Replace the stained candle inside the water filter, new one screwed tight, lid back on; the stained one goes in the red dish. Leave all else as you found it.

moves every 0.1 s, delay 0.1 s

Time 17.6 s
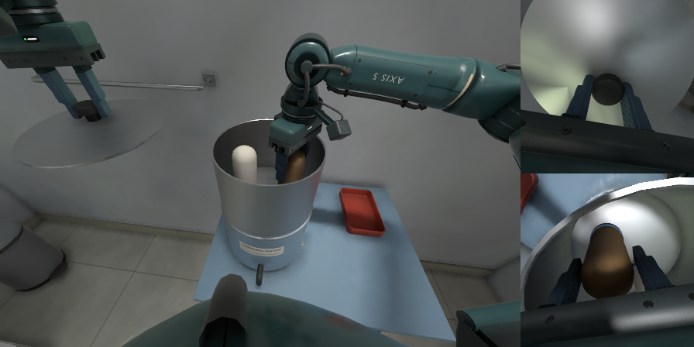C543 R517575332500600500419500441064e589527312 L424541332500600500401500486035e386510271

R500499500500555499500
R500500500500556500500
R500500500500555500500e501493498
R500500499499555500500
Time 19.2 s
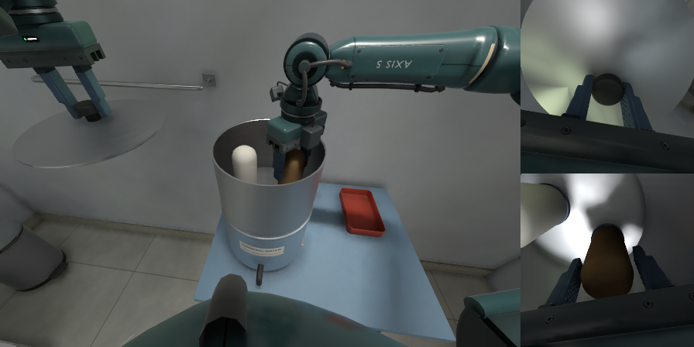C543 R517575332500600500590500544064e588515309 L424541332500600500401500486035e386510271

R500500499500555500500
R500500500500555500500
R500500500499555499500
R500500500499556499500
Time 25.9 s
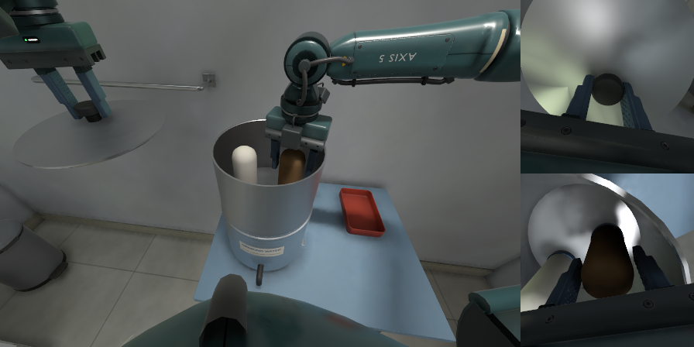C543 R517574332500600500581500441064e587509307 L424542332500600500401500486035e386510271

R500500500499534500460
R500500500499519500460
R500499500500508500460
R500500500501502500460
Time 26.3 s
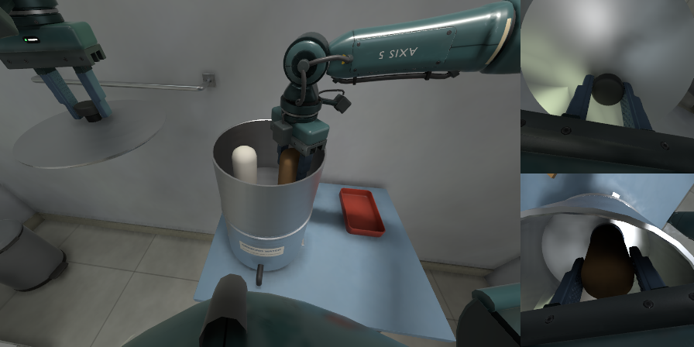C543 R517574332500600500550500413053e586508306 L424542332500600500401500486035e386510271

R500500500501500500490
R500500500500500500490
R500500500500500500490
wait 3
R500499500501476500500
R500499500501451500500
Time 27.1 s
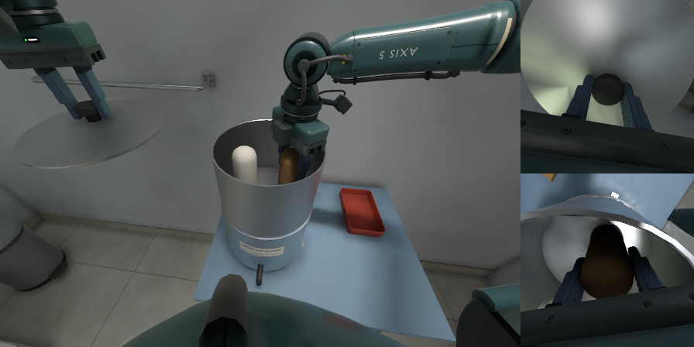C543 R517574332500600500552500415053e587509307 L424542332500600500401500486035e386510271

R500499500501442501500e502508503
R500499500501443501500
R500499500501442501500
R500499500501442501500
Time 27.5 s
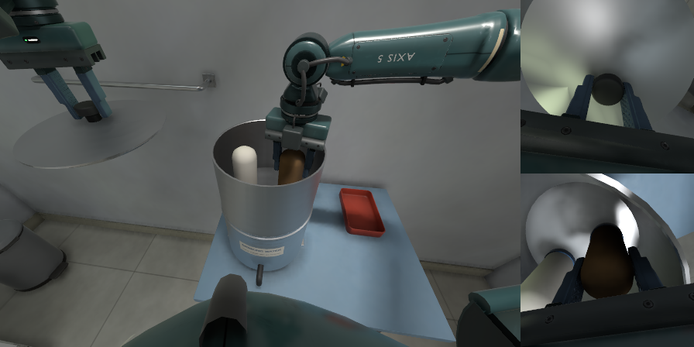C543 R517574332501600500596499472053e587512308 L424542332500600500401500486035e386510271

R500499500500442501500e503508502
R500499500500442502500
R500499500500442502500
R500499500500441502500e503508501
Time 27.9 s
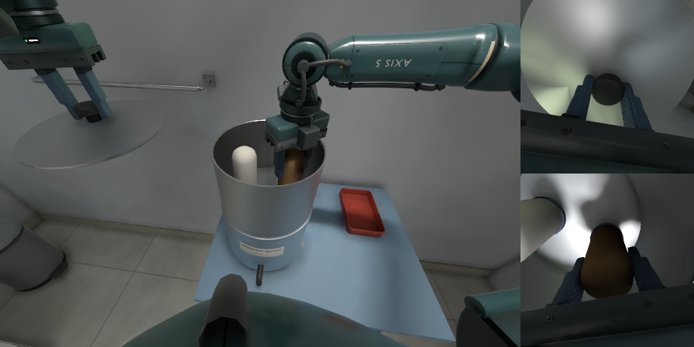C543 R517574332501600500584499555053e588516309 L424542332500600500401500486035e386510271

R500499500499441502500
R500499500499443502500
R500499500499442502500
R500499500499442501500e502506501
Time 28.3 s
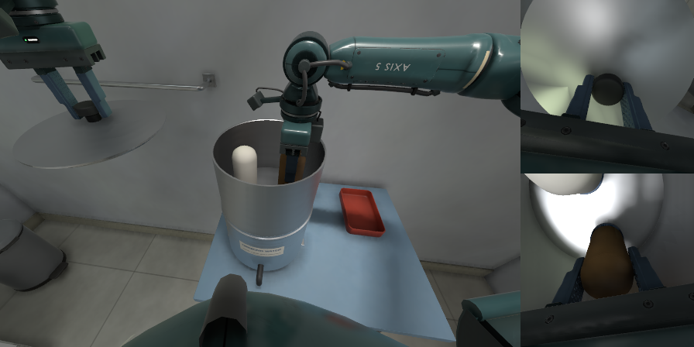C543 R517574332501600501501499600053e588520310 L424542332500600500401500486035e386510271

R500499500499442501500
R500499500499443501500
R500499500499442501500e499506502
R500499500499442501500
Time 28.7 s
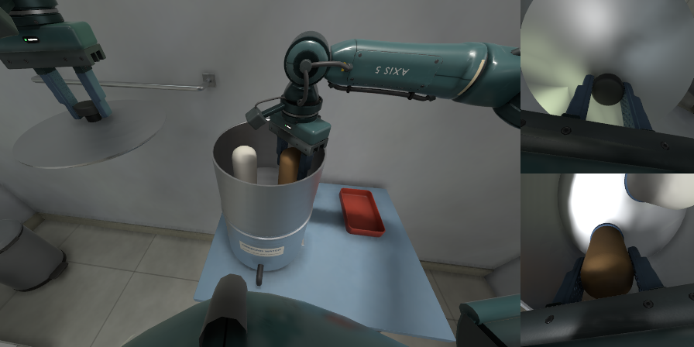C543 R517574332500600501424500565053e589523311 L424542332500600500401500486035e386510271

R500499500499442500500
R500499500499442500500
R500499500499442500500e500504501
R500499500499442500500
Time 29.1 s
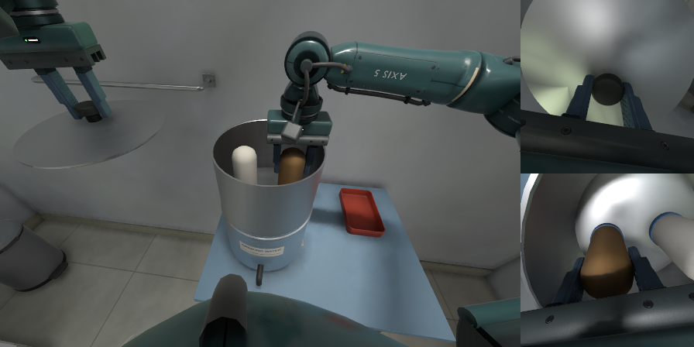C543 R517574332500600501400500495053e588525312 L424542332500600500401500486035e386510271

R500499500500442500500
R500499500500447500511
R500499500500467500500
R500500500499493500500e499498500
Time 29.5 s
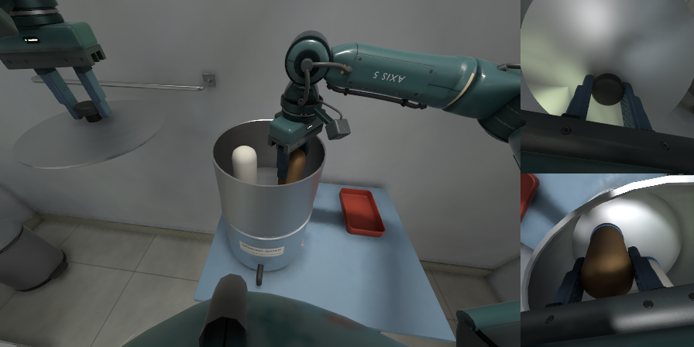C543 R517574332500600501442500419059e588528312 L424542332500600500401500486035e386510271

R500501499499524500500
R500500500500548500500
R500500500500558500500
R500500500500559500500e500491498
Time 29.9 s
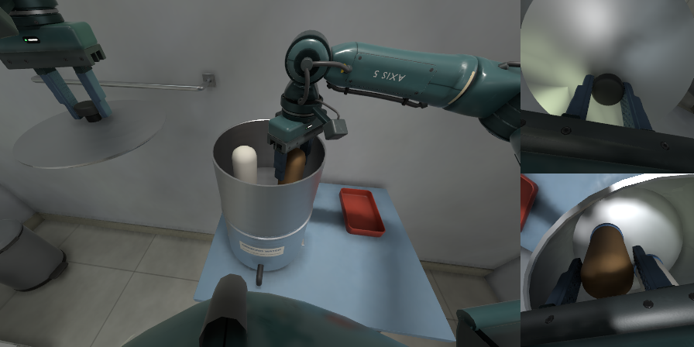C543 R517574332500600500413500451064e589526312 L424542332500600500401500486035e386510271

R500500499499560499500
R500499499499560500500
R500500500500559500500
R500500500500559500500
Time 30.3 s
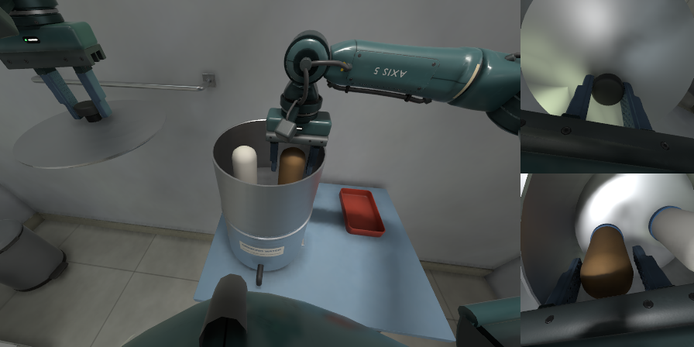C543 R517574332500600500404500527064e588524311 L424542332500600500401500486035e386510271

R500500500500560500500e499491498
R500500500500560500500
R500500500499560499500
R500500500499560500500
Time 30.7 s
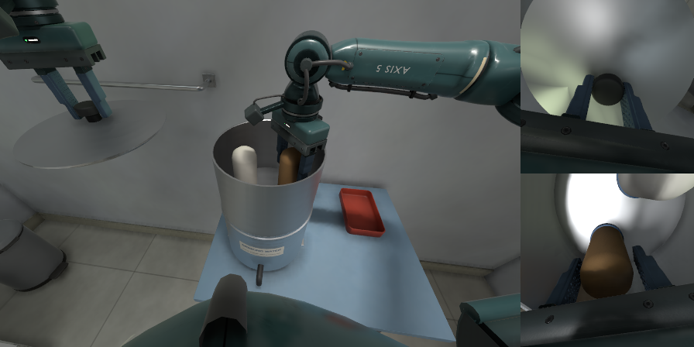C543 R517574332500600500460500592064e589521310 L424542332500600500401500486035e386510271

R500500500500560500500e500491497
R501499499500560500500
R500499499500559499500
R500500500500559499500
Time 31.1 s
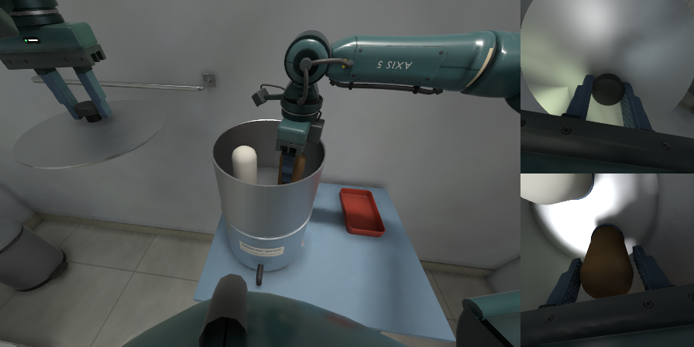C543 R517574332500600500556500583064e588517309 L424542332500600500401500486035e386510271

R500500500500560500500e498490497
R500500500500560500500
R500500500500559500500
R500500500500559500500
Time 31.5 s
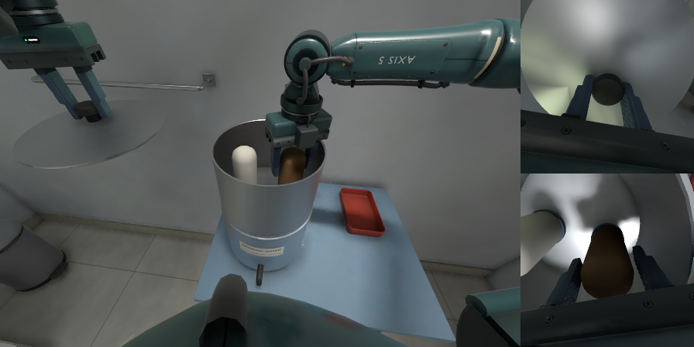C543 R517574332500600500600500508064e588513308 L424542332500600500401500486035e386510271

R500500500499560500500e497488496
R500499500499557500500
R500500500500548499500
R500500500500534500460
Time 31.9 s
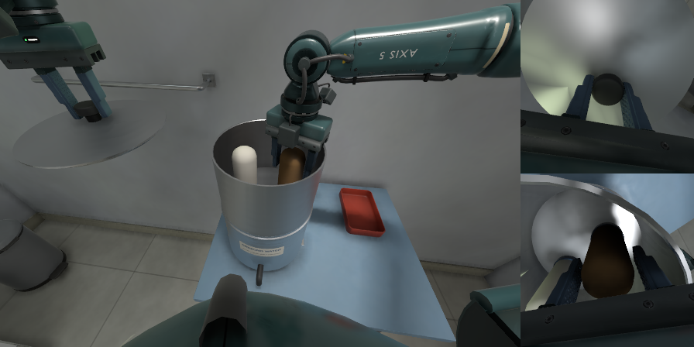C543 R517574332500600500571500430064e586508307 L424542332500600500401500486035e386510271

R500500500500519500460
R501500500500508500460
R500500500500502500460
R500500500500501500490
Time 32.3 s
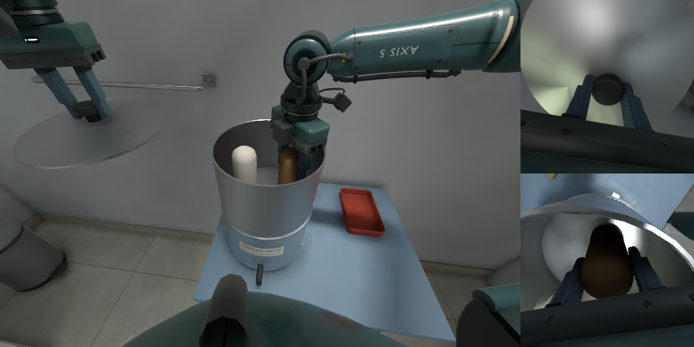C543 R517574332500600500551500414053e586508306 L424542332500600500401500486035e386510271

R500500500500500500490
R500500500500500500490
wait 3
R500500500500476500500
R500500500500452500500
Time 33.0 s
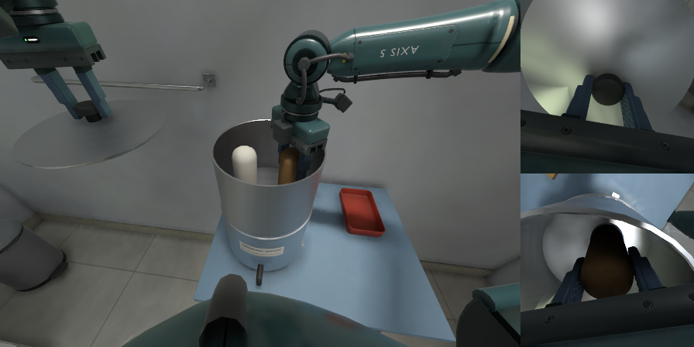C543 R517574332500600500551500414053e586508306 L424542332500600500401500486035e386510271

R500500500500443500500e502508503
R500500500500443501500
R500500500500442501500
R500500500500442501500
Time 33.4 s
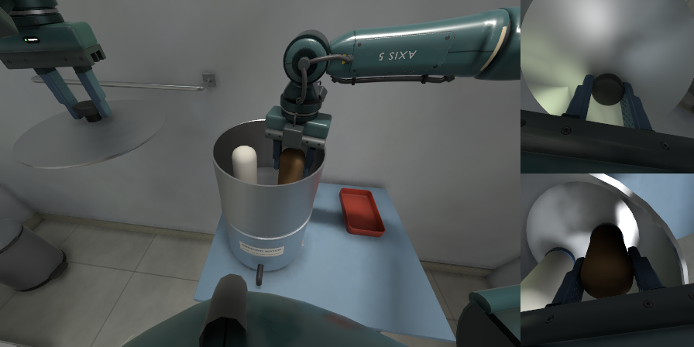C543 R517574332500600500599500485053e587513308 L424542332500600500401500486035e386510271

R500500500500442501500e502508502
R500500500500442501500
R500500500500442501500
R500500500500443501500
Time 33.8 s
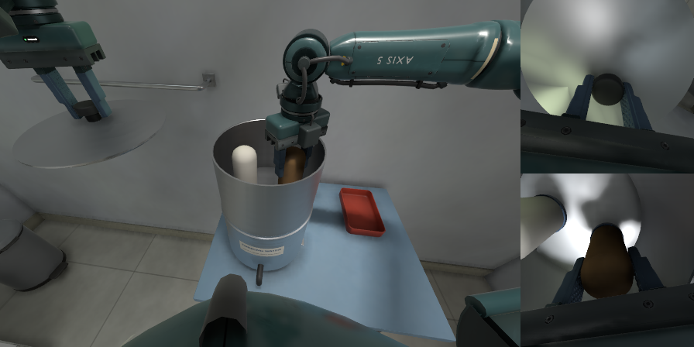C543 R517573332501600500582499557053e588515309 L424541332500600500401500486035e386510271

R500500500500443501500e502507502
R500500500499443502500
R500500500499442501500
R500500500499441501500e502507501
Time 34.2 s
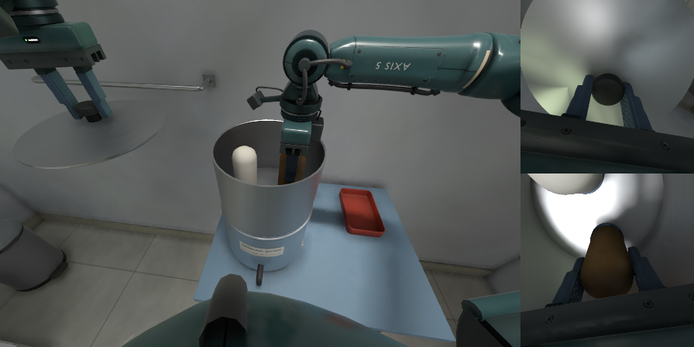C543 R517574332501600501511499599053e588519310 L424542332500600500401500486035e386510271

R500500500499443501500
R500500500499443501500
R500500500499442501500
R500500500499441501500e500505501
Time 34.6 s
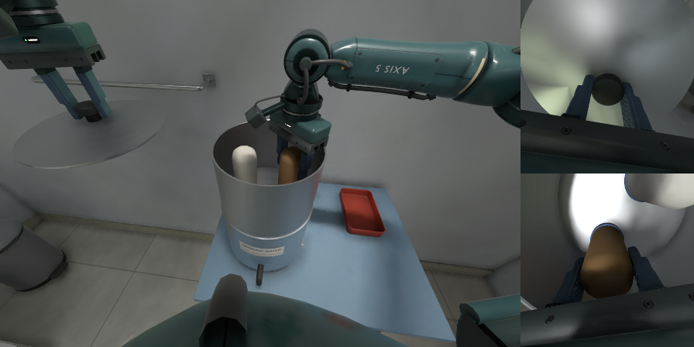C543 R517573332500600501424500565053e588523311 L424542332500600500401500486035e386510271

R500500500499442501500
R500500500499442501500
R500500500499442500500
R500500500499443500500e500503501
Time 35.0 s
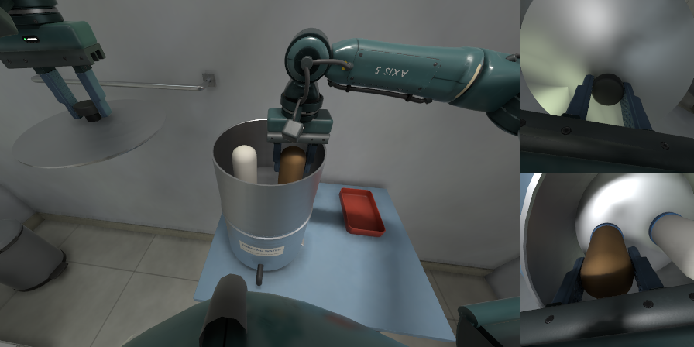C543 R517573332500600501401500484053e588526312 L424541332500600500401500486035e386510271

R500500500499442500500
R500500500499447500511
R500500500499467500500
R500500500499493500500
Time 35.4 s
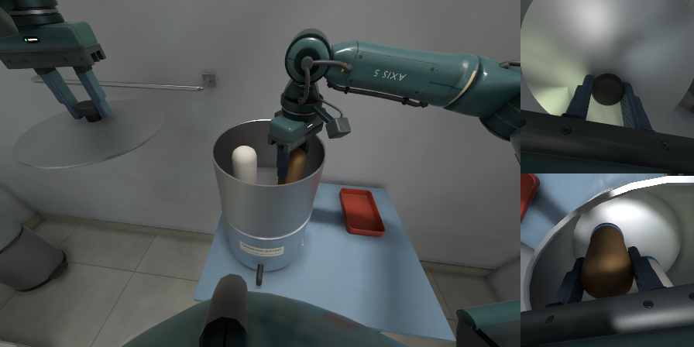C543 R517573332500600500442500419061e588527312 L424542332500600500401500486035e386510271

R500500499500524500500
R500500499500547500500
R500500500499557500500e500491498
R500499500499559500500
